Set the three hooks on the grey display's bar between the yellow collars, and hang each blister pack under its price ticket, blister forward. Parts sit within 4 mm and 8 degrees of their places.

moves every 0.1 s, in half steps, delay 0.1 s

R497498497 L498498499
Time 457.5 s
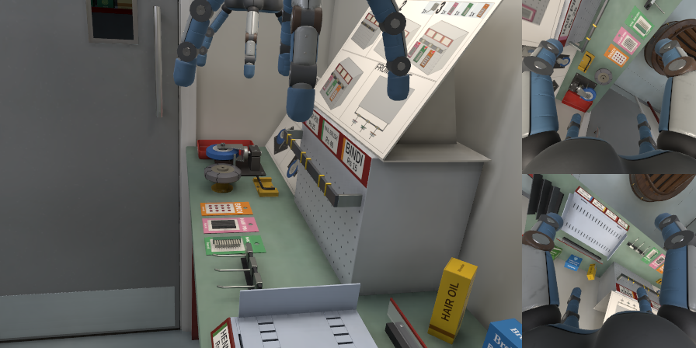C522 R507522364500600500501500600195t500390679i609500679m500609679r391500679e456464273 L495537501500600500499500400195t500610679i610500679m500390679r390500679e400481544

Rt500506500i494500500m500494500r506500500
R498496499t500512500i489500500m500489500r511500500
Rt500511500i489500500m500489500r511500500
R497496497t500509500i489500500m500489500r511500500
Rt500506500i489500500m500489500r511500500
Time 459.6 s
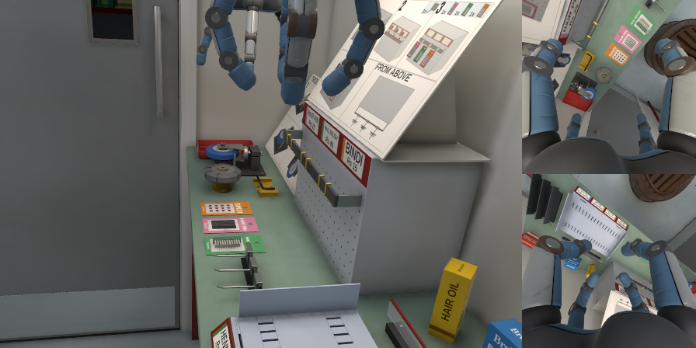C522 R506521366500600500501500600075t500448679i542500679m500542679r458500679e456463275 L494537503500600501499501400195t500610679i610500679m500390679r390500679e400481547

Rt500513500i487500500m500487500r513500500 B492545500
Rt500512500i495500500m500495500r506500500 B492548500
Rt500512500i495500500m500495500r505500500 B492546500
Rt500512500i497500500m500497500r503500500 B493540500
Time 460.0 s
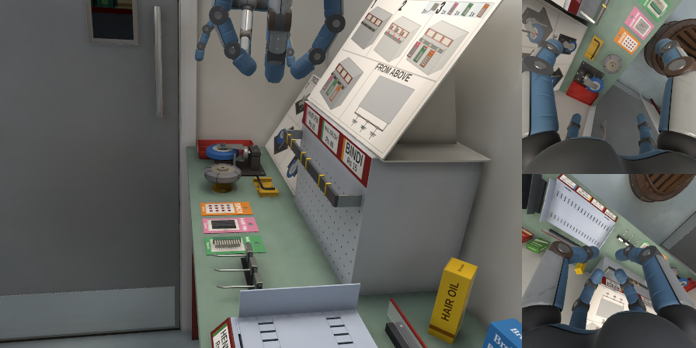C522 R502521388500600500501500600047t500464679i530500679m500530679r471500679e453463293 L491537525500600500499500400195t500610679i610500679m500390679r390500679e397481565

Rt500504498i490500496m500490496r510500496 B494531500
Rt500501500i498500500m500498500r502500500 B496519499
Rt500502499i498500499m500498499r502500499
Rt500509497i491500496m500491496r509500496
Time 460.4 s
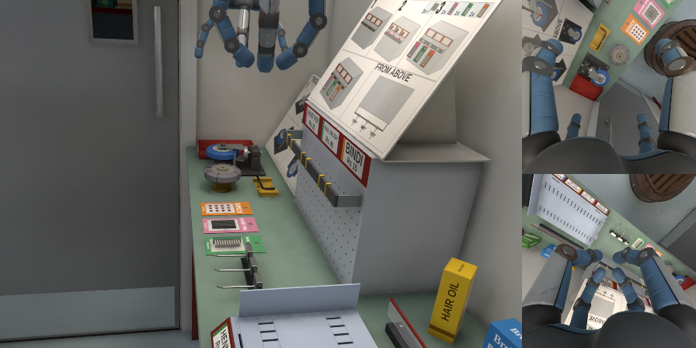C522 R500521399500600499501501600034t500470678i524500678m500524678r476500678e450464306 L489537536500600500499500400195t500610679i610500679m500390679r390500679e395481579

Rt500501501i502500501m500502501r498500501
Rt500499500i499500500m500499500r501500500
Rt500502499i496500498m500496498r504500498
Rt500500501i504500502m500504502r496500502
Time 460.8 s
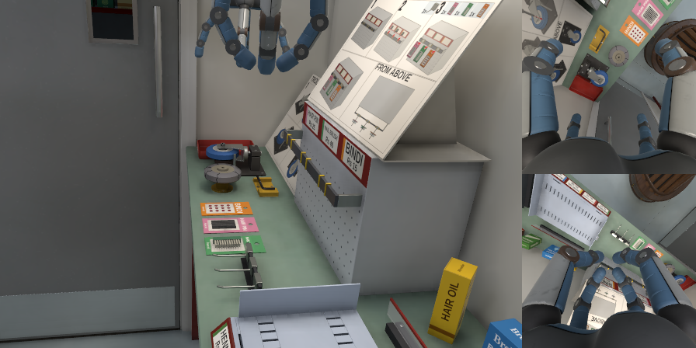C522 R501521397500600500502500600030t500473678i522500677m500522677r478500677e450464306 L489537534500600500499500400195t500610679i610500679m500390679r390500679e395481579

Ri505500502m500505502r495500502
L497496495
hold
hold
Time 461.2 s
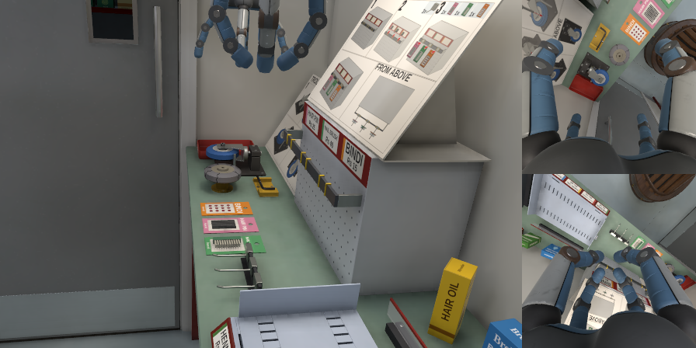C522 R500521398500600500501500600032t500474679i526500679m500526679r475500679e450463307 L489537536500600500499500400195t500610679i610500679m500390679r390500679e395481579

R496510499500496498500 L499486502
R495522503499492496500 L496474511
R496544507499484494500 L496454519e501464498
R496564509498478492500 L498434525e495432497
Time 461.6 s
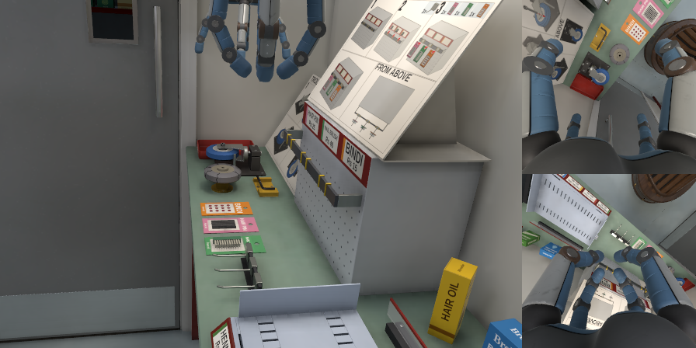C522 R500525398502600499497501600033t500474679i526500679m500526679r474500679e450465307 L489534537500600500499500400195t500610679i610500679m500390679r390500679e394479579

R494584510498472492500 L498422527e497430495
R494592510498468490500 L498420527e497446495
R492596510497466488500 L498424527e494436491
R493596512497466488500 L498430527e497430486
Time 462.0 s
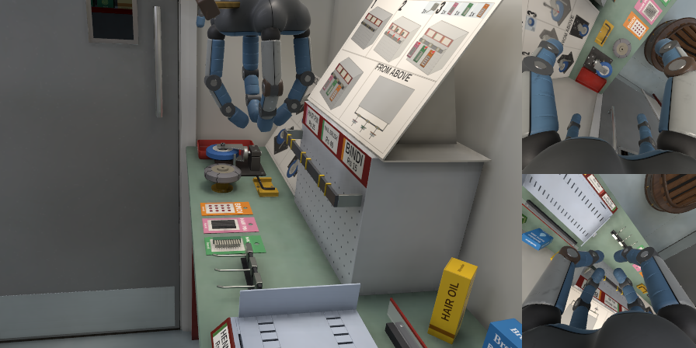C522 R500544401508600498475504597033t500474679i526500679m500526679r474500679e451474307 L489517544500600500499500400195t500610679i610500679m500390679r390500679e392466579

R493598512497468488500 L499446521
R494596512497468488500e503546505 L498464511e509488494
R494596512497466488500e501542506 L499482504e509496496
R494596512497466488500e501546506 Le507496496
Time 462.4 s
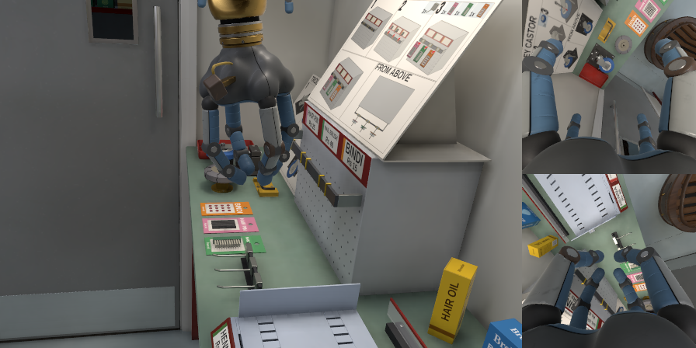C522 R499565404517599499452509587033t500474679i526500679m500526679r474500679e452484307 L489507548500600500499500400195t500610679i610500679m500390679r390500679e390455578

R494596510497468488500e499550506
R492596510497468488500e500546508
R493596512497466488500
R494594512499468488500 L495498497
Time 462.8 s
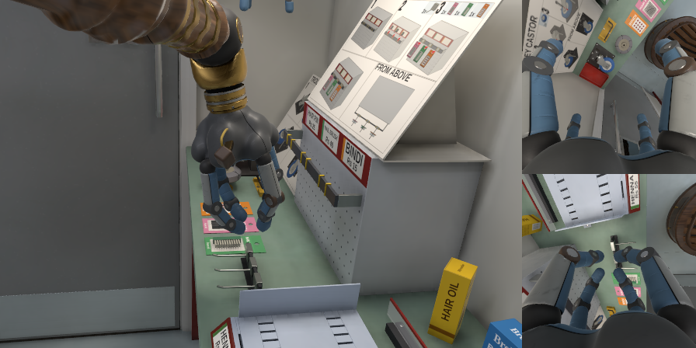C522 R499587407525597501432516572033t500474679i526500679m500526679r474500679e452494309 L489507548500600500499500400195t500610679i610500679m500390679r390500679e390454577

R498586509500474490500
R503574505498480492500
R505552503e501524514
R504530499
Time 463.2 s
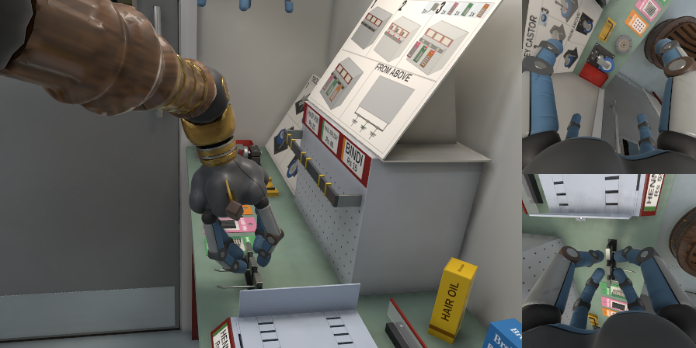C522 R499605410530595505421522558033t500474679i526500679m500526679r474500679e451504311 L489507548500600500499500400195t500610679i610500679m500390679r390500679e390455577

R503512497
R500502498502500500500
R498498499
hold
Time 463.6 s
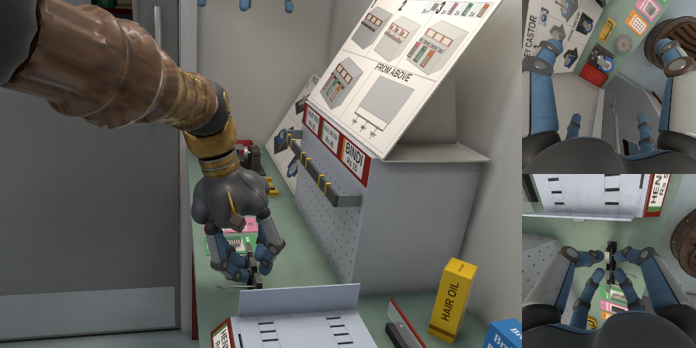C522 R500608410530595506421522558033t500474679i526500679m500526679r474500679e451506312 L489507548500600500499500400195t500610679i610500679m500390679r390500679e390455577

hold
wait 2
R500498500 L495496497
hold
L495496497
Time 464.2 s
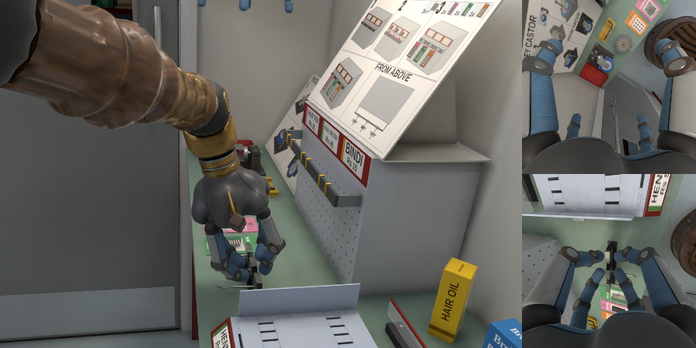C522 R500608410530595506421521558033t500474679i526500679m500526679r474500679e451506312 L489507548500600500499500400195t500610679i610500679m500390679r390500679e390454577

hold
hold
R500508500
R504518499
R508530500500498498500
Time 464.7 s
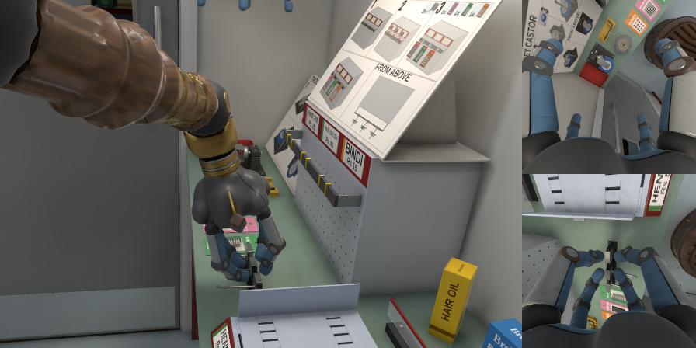C522 R500609410530595506421521558033t500474679i526500679m500526679r474500679e451506312 L489507548500600500499500400195t500610679i610500679m500390679r390500679e390454577

R508536500
R506532501
R506520501
R502510500
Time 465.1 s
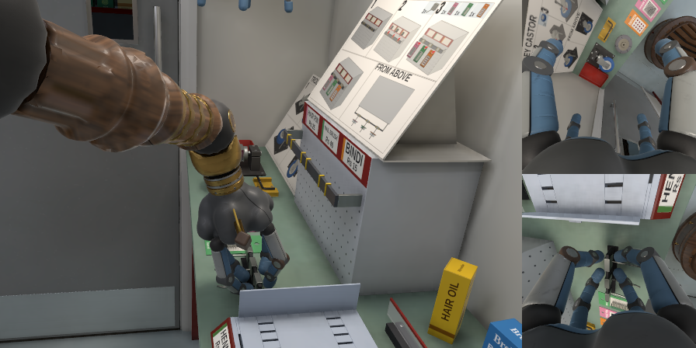C522 R503616411531595506421522557033t500474679i526500679m500526679r474500679e451511314 L489507548500600500499500400195t500610679i610500679m500390679r390500679e390454577

hold
hold
Rt500503500i498500500m500498500r502500500
Rt500509500i492500500m500492500r508500500
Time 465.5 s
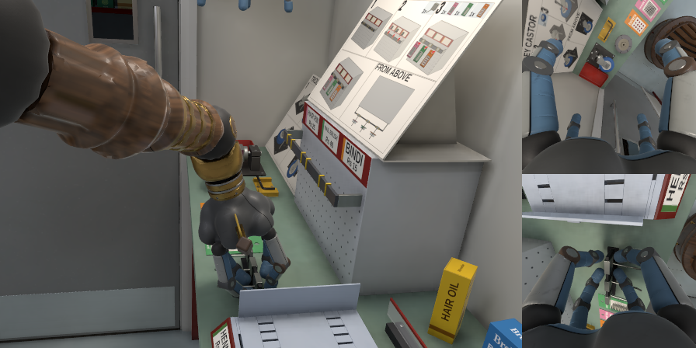C522 R503618411531595506421522557033t500474679i526500679m500526679r474500679e451512315 L489507548500600500499500400195t500610679i610500679m500390679r390500679e390454577

Rt500502499i498500499m500498499r502500499
Rt500505498i492500497m500492497r508500497
Rt500506496i490500495m500490495r510500495
Rt500504499i494500498m500495498r506500498
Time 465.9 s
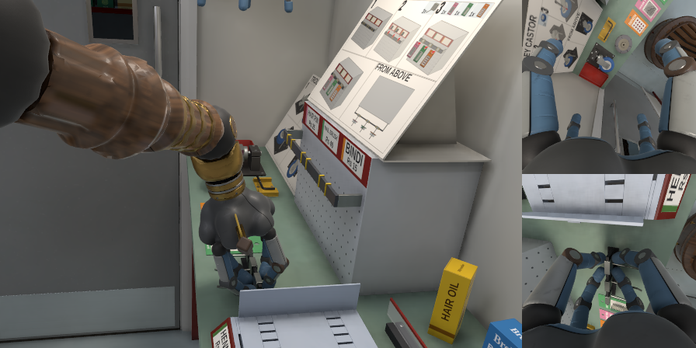C522 R503618411531595506421522557021t500479678i520500677m500520677r479500678e451512315 L489507548500600500499500400195t500610679i610500679m500390679r390500679e390454577

Rt500504498i495499498m499496498r506501497
Ri496498498r506502497
Ri496497498
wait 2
R497488497
R498474499
R500456500t500504498i495496498m498497499r507503497
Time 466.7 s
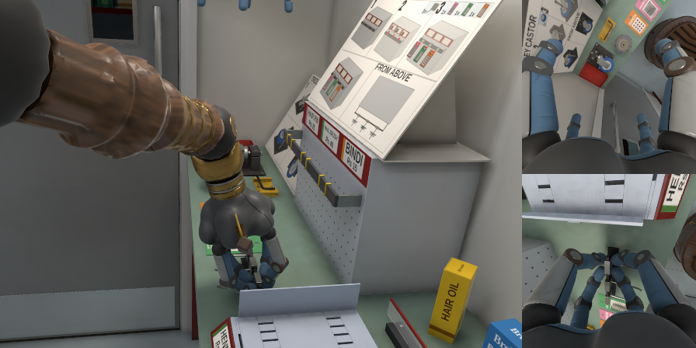C522 R503617411531595506421522557018t500480678i519501677m501518677r481499678e451511315 L489507548500600500499500400195t500610679i610500679m500390679r390500679e390454577

R503440503r506503497e511462504
R517426512500500502500i494496497m497496498
R528420524i495496497r504502498
R535416529499502502500i494496496m496495497r505502497
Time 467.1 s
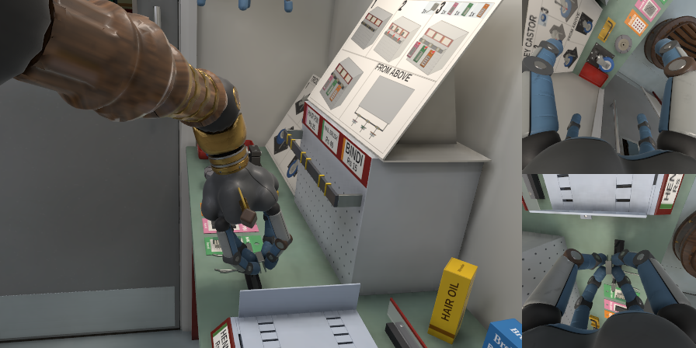C522 R505605412530595506421522557018t500481677i519501677m501518677r482500677e453504314 L489507548500600500499500400195t500610679i610500679m500390679r390500679e390454577

R536414533499502502500i495496497m496496498r504502498
R541414534499500502500e520454543
R541418536499500502500e519456547
R543422537501500504500e518462551
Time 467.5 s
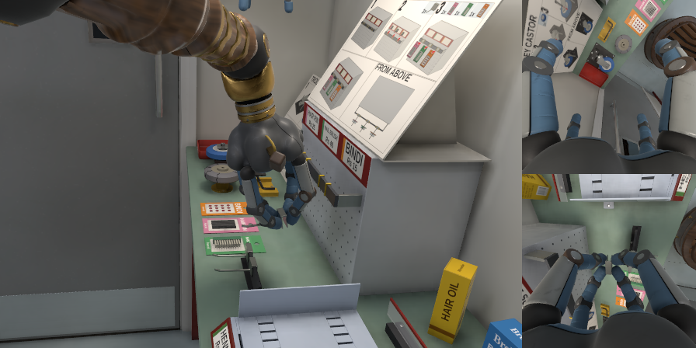C522 R513587420528596505421521558017t500481677i519500677m501518677r482500677e457494321 L489507548500600500499500400195t500610679i610500679m500390679r390500679e390454577

R546428539501500504500
R549440536
R546458530
R535482517500502500500
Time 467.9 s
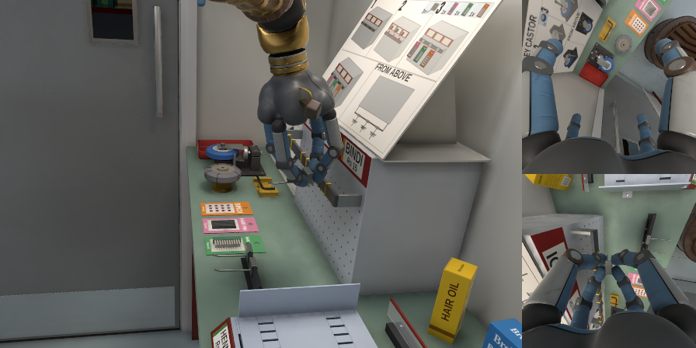C522 R524571428526597505420518558017t500481677i519500677m501518677r482500677e460486332 L489507548500600500499500400195t500610679i610500679m500390679r390500679e390454577

R522500505
R508506498
R501502496
Rm495496498r504503498
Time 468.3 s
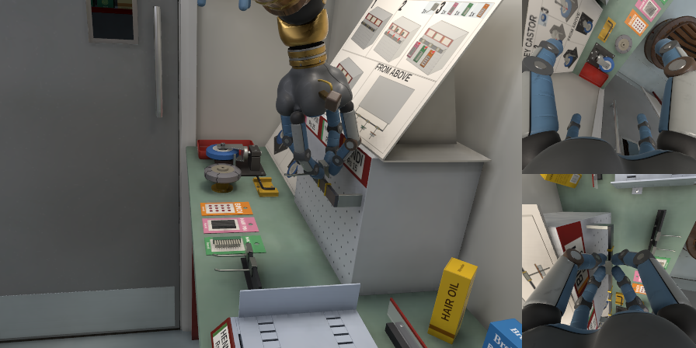C522 R530570431525597504421518558017t500481677i519500677m501518677r482500677e461487337 L489507548500600500499500400195t500610679i610500679m500390679r390500679e390454577

hold
Rt500502499i496496498m495497498
R498502500500498500500i497496499m495498499r503503499
R500506500t500501500m496498499r502503499
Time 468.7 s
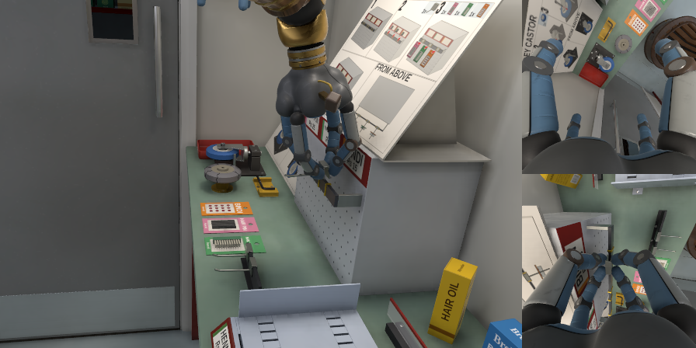C522 R530570431526597504421518558017t500481677i519500677m501518677r482500677e461487337 L489507548500600500499500400195t500610679i610500679m500390679r390500679e390454577

R500508498i498496499m496498499
R497506497i498497499m497498499r502503499
R498504499t500501499m497499499
R500502498
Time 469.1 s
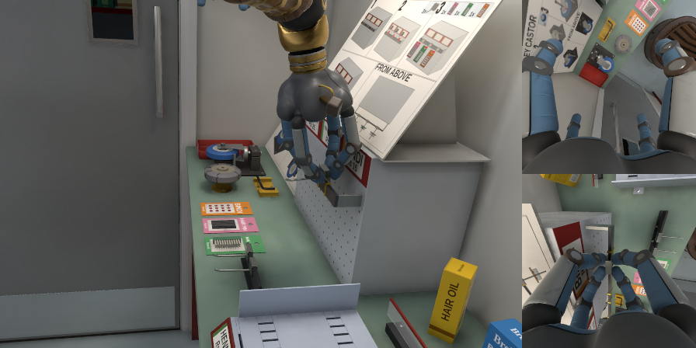C522 R530572431525597504420518558018t500481678i519500678m500519677r481500677e461488337 L489507548500600500499500400195t500610679i610500679m500390679r390500679e390454577

R500504498r501503500
R500506498
R500504498m497498500
Rr502503499
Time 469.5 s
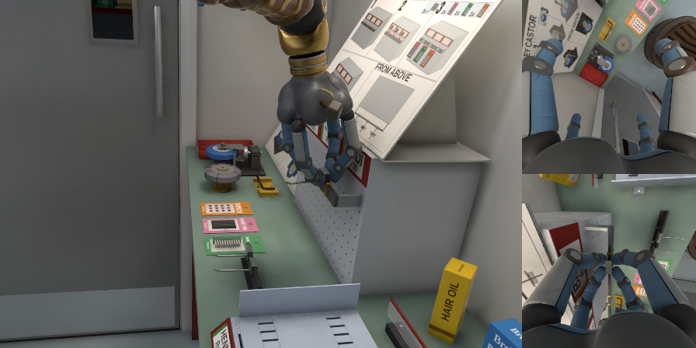C522 R530574431525597504420518558019t500481677i519500678m500519677r481500678e461489338 L489507548500600500499500400195t500610679i610500679m500390679r390500679e390454577

Ri498497499
Rm497498499r503502498
R500500498t501500500
R500508498e500502508
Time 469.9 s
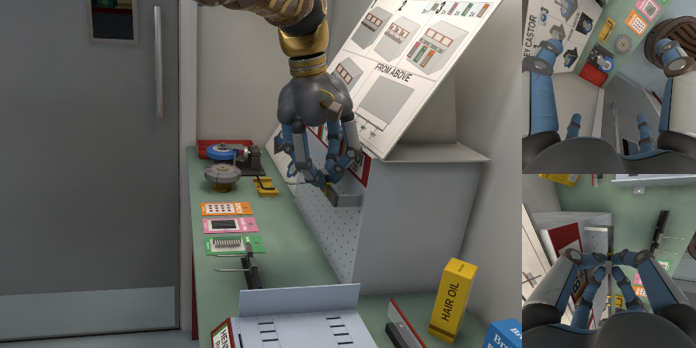C522 R530574431525597504420518558019t500481677i519500678m500519678r481500678e461489338 L489507548500600500499500400195t500610679i610500679m500390679r390500679e390454577

R500516498
R500518498t500502500i497497499m497498499
R500518498500500498500t500502500i497498499m498498499
R498510499502500491500t500501500i499499500m499499500r501501500
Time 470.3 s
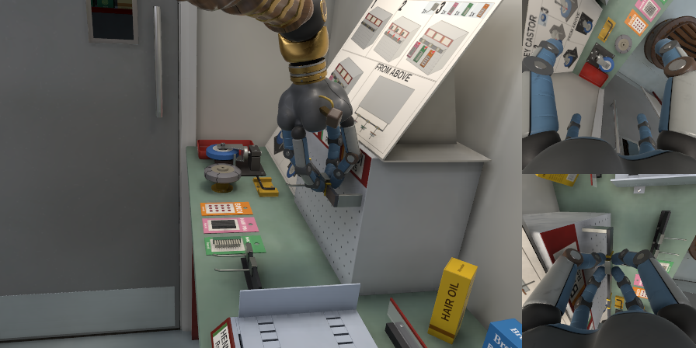C522 R531577431525597504420518558020t500480678i519500677m500519677r480500678e461490339 L489507548500600500499500400195t500610679i610500679m500390679r390500679e390454578

R495504497503500485500t500499499i501500500m500501500r499500500
R495502497502500489500t500498499
R498498499i502499500m499502500r498501500
R498486499t500499500
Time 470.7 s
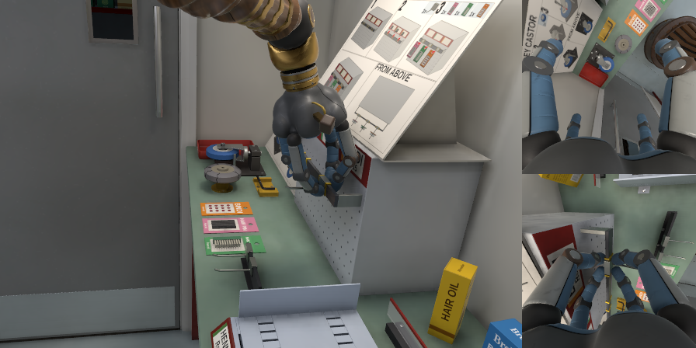C522 R531578431532595505422523558022t500479678i520501678m501520677r479499678e461491336 L489507548500600500499500400195t500610679i610500679m500390679r390500679e390454578

R493474497
R476460493e500476490
R454452488t500499500i501500500m500501500r499500500e496470474
R426464482i502500500m500502500e494474464
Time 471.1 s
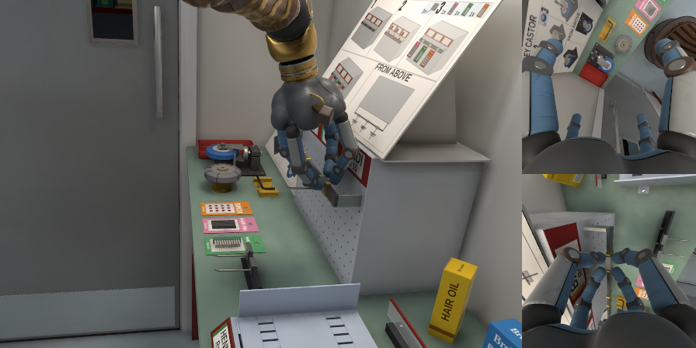C522 R529573431532595505422523558024t500478678i521500678m500521678r478500678e461487334 L489507548500600500499500400195t500610679i610500679m500390679r390500679e390454578

R406486476t500497501i503500501m500503501r497500501
R402514474i503500501m500504501
R410538476i503500501
R428568482501500504500t500499500r498500500e492536481
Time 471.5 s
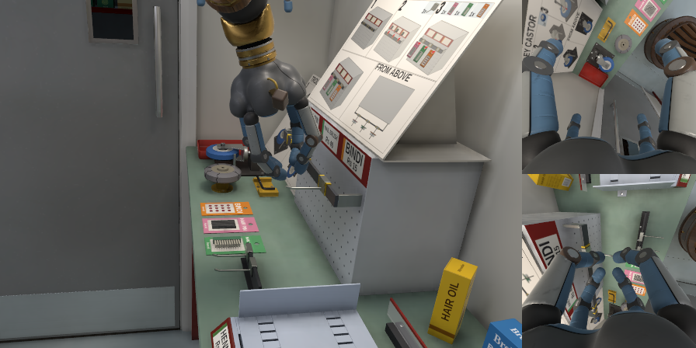C522 R511570427533594505422524558029t500475678i524500678m500524678r476500679e458484324 L489507548500600500499500400195t500610679i610500679m500390679r390500679e390455577

R449590485t500499500e494550493
R467600489e497556503
R477604489
R486590493
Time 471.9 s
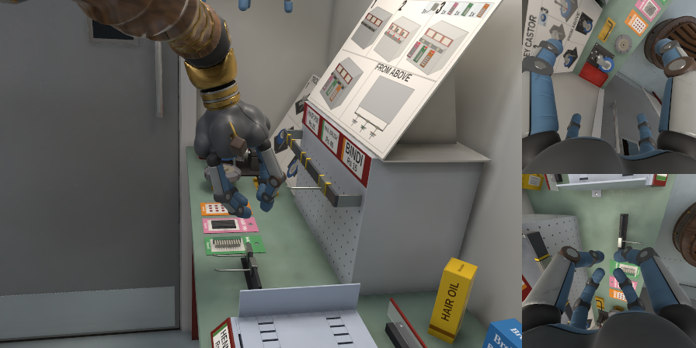C522 R499589423531595506422522558032t500474679i526500679m500526678r474500679e457494321 L489507548500600500499500400195t500610679i610500679m500390679r390500679e390455577

R490582494
R499558496500498500500
R503534497
R502514500500500500500
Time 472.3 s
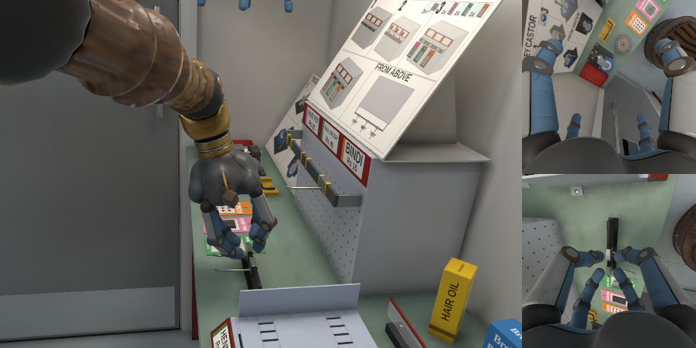C522 R498606423531595506421522558032t500474679i526500679m500526678r474500679e455505322 L489507548500600500499500400195t500610679i610500679m500390679r390500679e390455577

hold
hold
hold
R501506498
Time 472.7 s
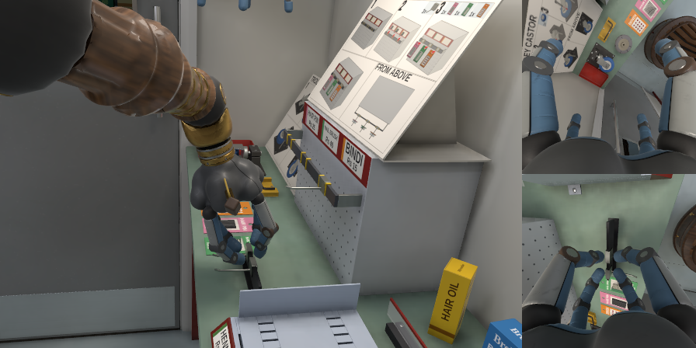C522 R498608423531595506421522557032t500474679i526500679m500526678r474500679e455506322 L489507548500600500499500400195t500610679i610500679m500390679r390500679e390455577

R504518499
R506530501e502512518
R508534500e500516518
R508530500500500500500
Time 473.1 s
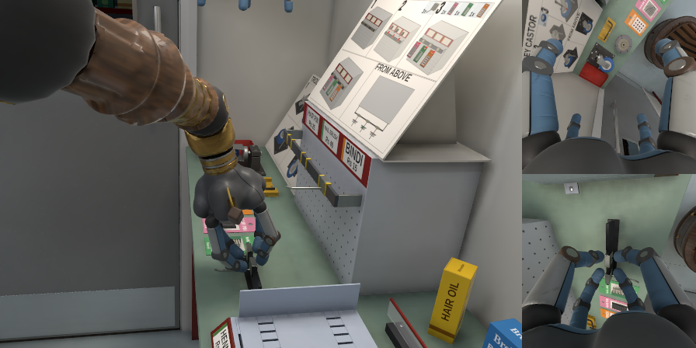C522 R500613423531595506421522557032t500474679i526500679m500526678r474500679e455508324 L489507548500600500499500400195t500610679i610500679m500390679r390500679e390454577

R506522499
R501510498
hold
R498498499
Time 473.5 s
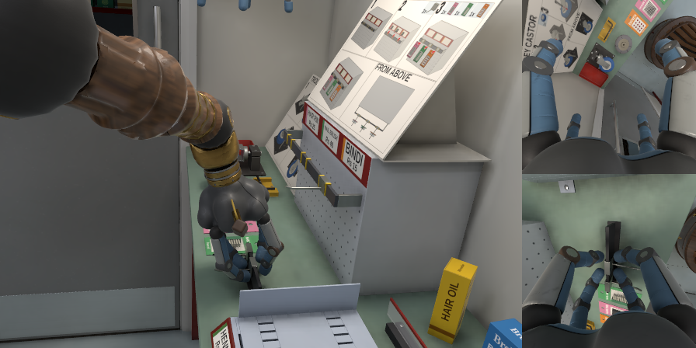C522 R501617423530595505421522557032t500474679i526500679m500526678r474500679e455511325 L489507548500600500499500400195t500610679i610500679m500390679r390500679e390454577

Rt500502500i497500500m500498500r502500500
Rt500508500i495500500m500492500r508500500
Rt500510500i495500500m500490500r510500500
Rt500505500i494500500m500495500r505500500
Rt500499500i494500500m500500499r500500499
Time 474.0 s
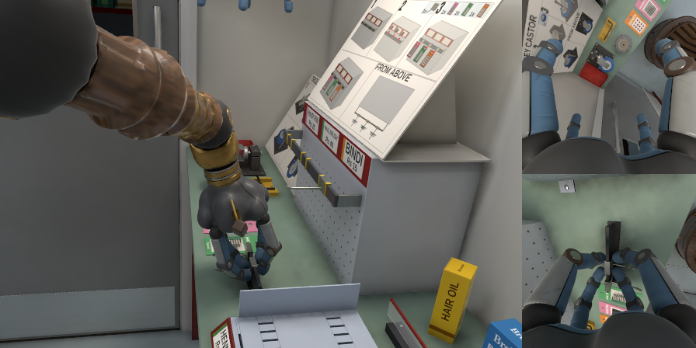C522 R501617423530595505421522558021t500480679i522500679m500521679r479500679e455511325 L489507548500600500499500400195t500610679i610500679m500390679r390500679e390454577

Rt500503498i496500498m499495498r504500498
Rt500507497i493499496m499491496r510501496
Rt500511495i490499493m499487494r514501493
hold
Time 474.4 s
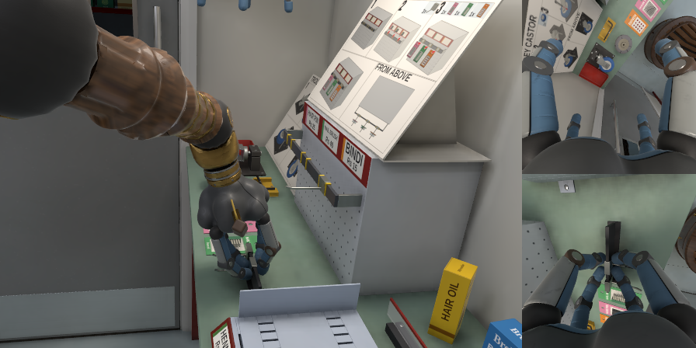C522 R501617423530595505421522557019t500480679i519501679m501519679r480499679e455511325 L489507548500600500499500400195t500610679i610500679m500390679r390500679e390454577

Ri491497495
Rm497490495r510503495
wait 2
R498486499
R498472499i491495495m496490495r510504495
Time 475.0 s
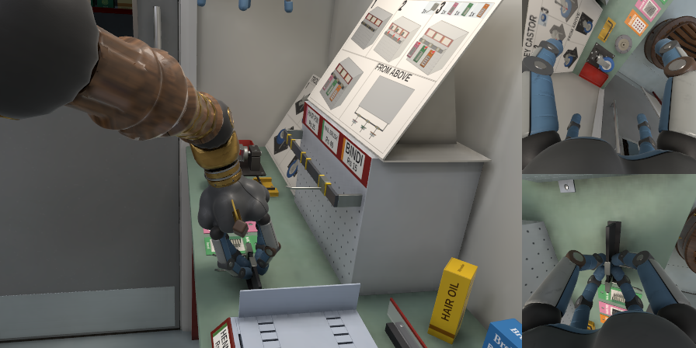C522 R501618423530595505421522557016t500482679i518502678m502517678r483498678e455511325 L489507548500600500499500400195t500610679i610500679m500390679r390500679e390454577

R496452501
R497436505
R498424519i491494495m495489494r508505496e514458515
R496416538500502502500e517456529
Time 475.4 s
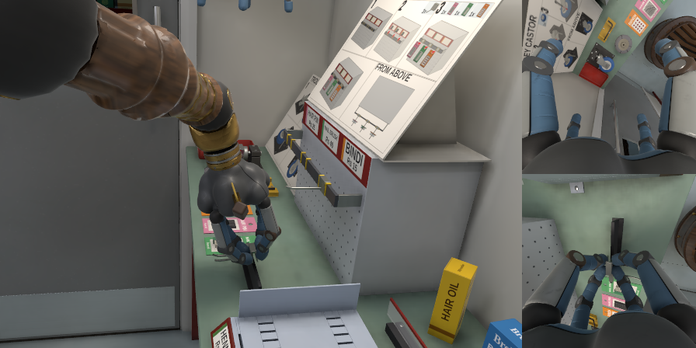C522 R501608424531595506421522557015t500483678i518501678m502518678r484498678e456506324 L489507548500600500499500400195t500610679i610500679m500390679r390500679e390454577

R496410546e519452539
R497410550499500502500
R504412552499500504500
R515418556
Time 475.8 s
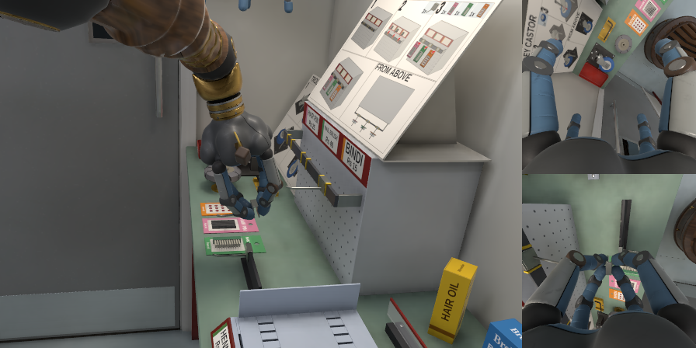C522 R500590434530595505421521558015t500483678i518501678m502518678r484499678e459495331 L489507548500600500499500400195t500610679i610500679m500390679r390500679e390455577

R530430561500500502500i491493495r508506496
R544442566500500502500e512472577
R557452567499500502500
R562462566
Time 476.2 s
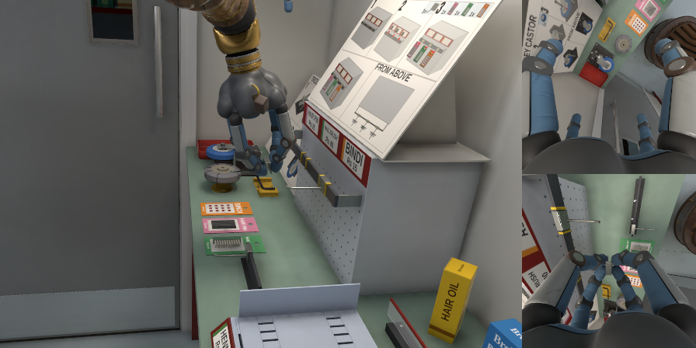C522 R507574447527596505421519558015t500483678i518501678m502518678r484499678e462488344 L489507548500600500499500400195t500610679i610500679m500390679r390500679e390454577

R561476558500500500500i491493495m494489494r508507496
R555486545502500500500
R540498524
R524506505
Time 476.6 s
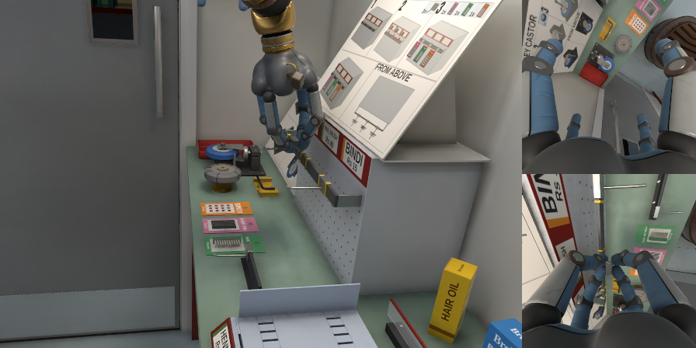C522 R521568461525597504420518558015t500483678i518501678m502518678r484499678e462487361 L489507548500600500499500400195t500610679i610500679m500390679r390500679e390454577

R509508496
R501502496
Rm493488494
hold
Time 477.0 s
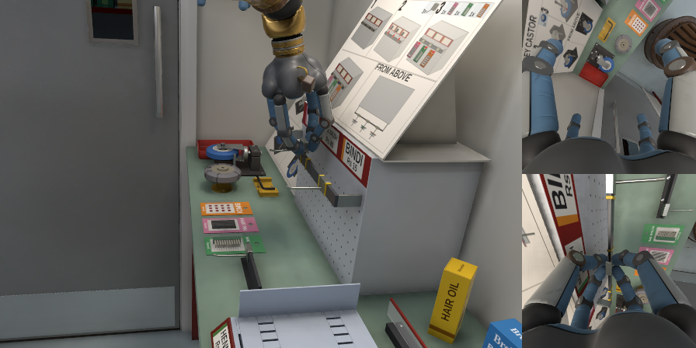C522 R524570462525597505421518558015t500483678i518501678m502518678r484499678e462489364 L489507548500600500499500400195t500610679i610500679m500390679r390500679e390454577

hold
hold
R498500499t501506497i492493496m493490494r507506496
R500504498t501506497i493494497m493491495r506506497
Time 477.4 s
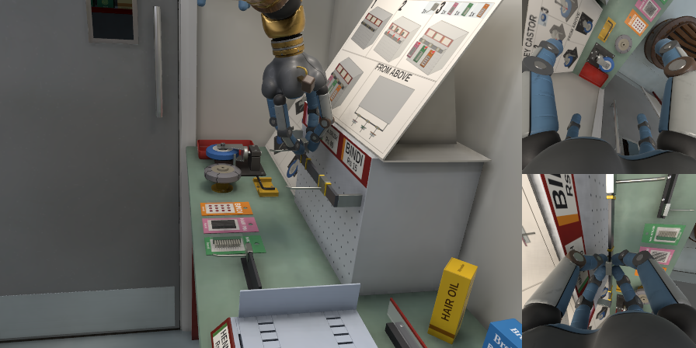C522 R524570462526597505421518558015t500483678i518501678m501517679r484499678e462489364 L489507548500600500499500400195t500610679i610500679m500390679r390500679e390454577

R501508498500498500500t501505497i494494497m494492495r505505497
R501508498t501505498i495495497m494493496r504505498
R500506498t501504498e499502513
R497506497t501504498
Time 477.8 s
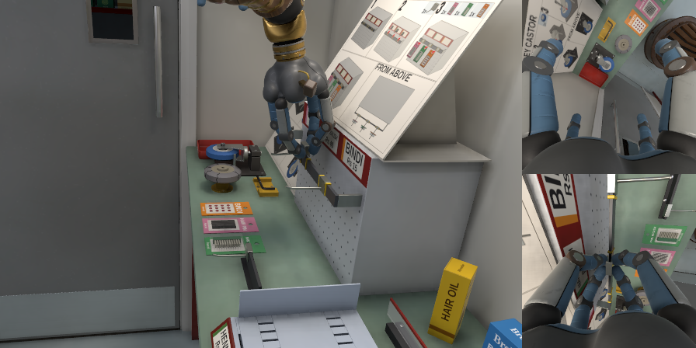C522 R525572462526597505420518557015t500483678i519501678m501518678r483499678e462490364 L489507548500600500499500400195t500610679i610500679m500390679r390500679e390454577

R499502496m495493496
R500504498t501504498
R500506498t501504498m495493497r504505498
R500506498t501504498i495495498
